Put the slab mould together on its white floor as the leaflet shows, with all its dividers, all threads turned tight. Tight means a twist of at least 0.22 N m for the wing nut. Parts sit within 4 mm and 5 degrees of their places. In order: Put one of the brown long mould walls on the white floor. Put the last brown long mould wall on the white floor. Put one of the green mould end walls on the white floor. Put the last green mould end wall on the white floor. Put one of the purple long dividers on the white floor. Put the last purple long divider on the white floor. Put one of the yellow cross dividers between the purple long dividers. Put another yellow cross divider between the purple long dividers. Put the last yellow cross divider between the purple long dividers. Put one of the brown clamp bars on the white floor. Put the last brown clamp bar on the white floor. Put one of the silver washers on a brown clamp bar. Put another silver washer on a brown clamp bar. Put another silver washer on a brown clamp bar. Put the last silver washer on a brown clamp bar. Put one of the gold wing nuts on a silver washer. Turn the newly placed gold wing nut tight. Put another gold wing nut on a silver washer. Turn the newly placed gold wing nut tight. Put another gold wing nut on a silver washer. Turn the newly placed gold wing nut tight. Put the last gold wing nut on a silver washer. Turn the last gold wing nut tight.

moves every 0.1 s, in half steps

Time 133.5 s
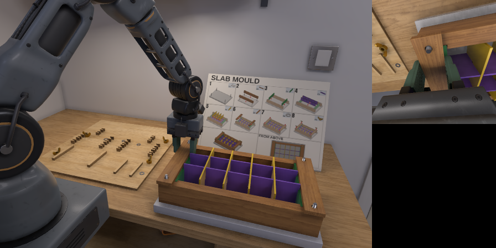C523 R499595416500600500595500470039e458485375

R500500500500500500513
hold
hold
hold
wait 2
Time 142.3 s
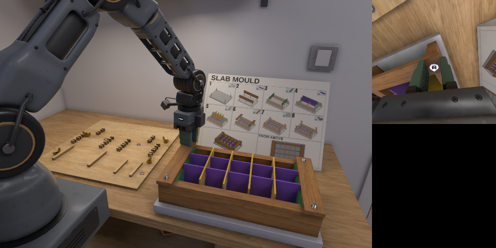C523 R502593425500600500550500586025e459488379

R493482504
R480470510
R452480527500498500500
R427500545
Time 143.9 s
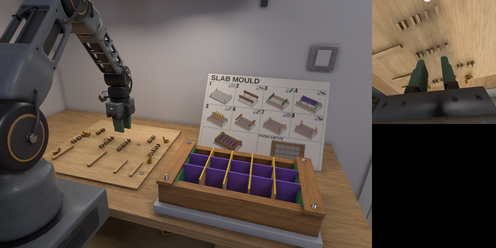C523 R440599462500600500544500590028e431494398

R408514554500496500500
R414516551
R434518538
R456520526501498501500
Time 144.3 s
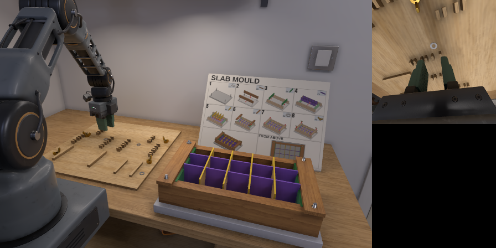C523 R423602472501600500542500591028e423501405

R478514515
hold
hold
R501500499
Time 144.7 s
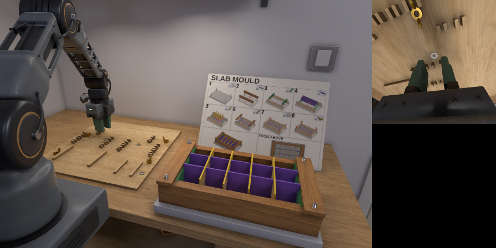C523 R420604474500600500542500591028e421503406

hold
hold
R501514499
R501528499
R500538500
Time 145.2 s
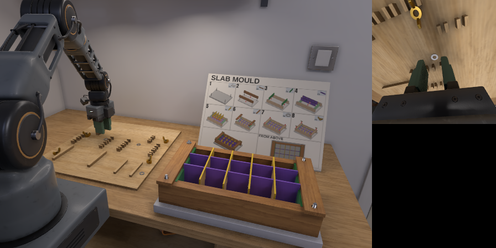C523 R420606473500600500542500591028e421505407

R500538500
R500536500
R500530500
R500518500
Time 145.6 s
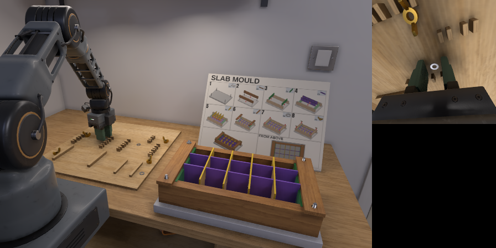C523 R420613474500600500542500591028e421509410

R500506500
hold
R500502500500500500472
hold
hold
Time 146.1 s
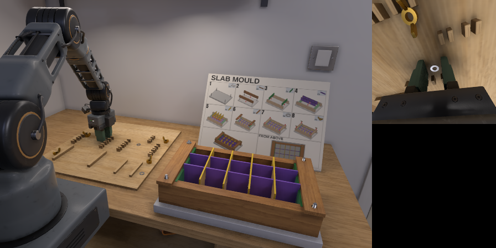C523 R420615473500600500542500591023e421510410

hold
hold
hold
R501488499
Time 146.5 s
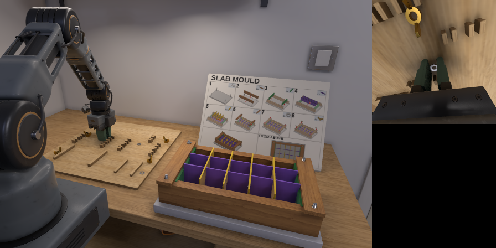C523 R420615474500600500542500591014e421510410

R501464499
R514448482
R535448449
R553460425499498501500
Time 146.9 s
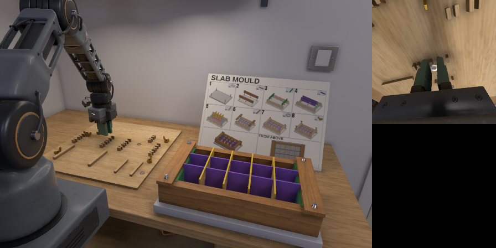C523 R425605467500600501542499591014e423501405

R562470414
R564476410
R564478410499498499500
R564478410
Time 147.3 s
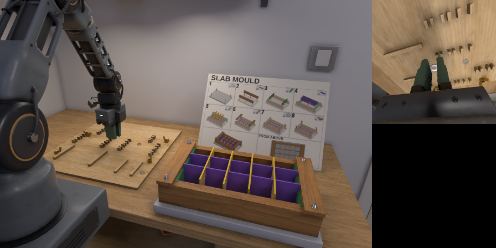C523 R438600448500600500540500592014e429489393

R564480410
R564480410500498500500
R564478410
R565478408499498499500
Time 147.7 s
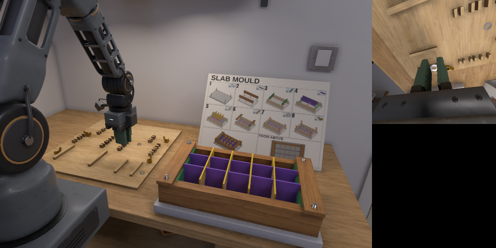C523 R451596429499600501539499592014e435480381

R565478408
R564478410499498499500
R564478410
R564478410497498500500
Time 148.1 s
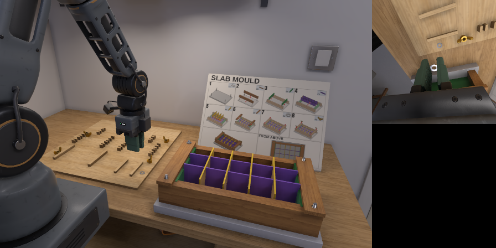C523 R465591410500600501538499592014e438475367

R564478410497498500500
R565478411
R565478408500498500500
R565480411
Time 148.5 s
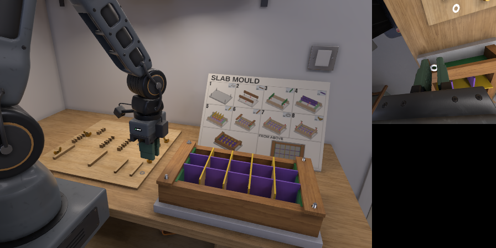C523 R478587391499600501537499593014e439471356

R564482412499498499500
R552498429
R530526459
R513534485
